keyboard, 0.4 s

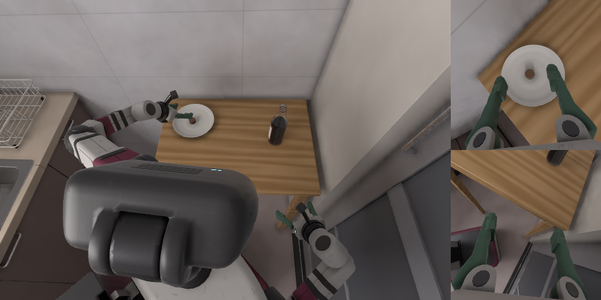R 199 823 236, -19 70 69, 97 1 26, 100. L -224 795 666, 43 71 56, 78 1 -62, 74. Camera 919, -4 86 51, 100 5 0

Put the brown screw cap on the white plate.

L> d1 s1 z26
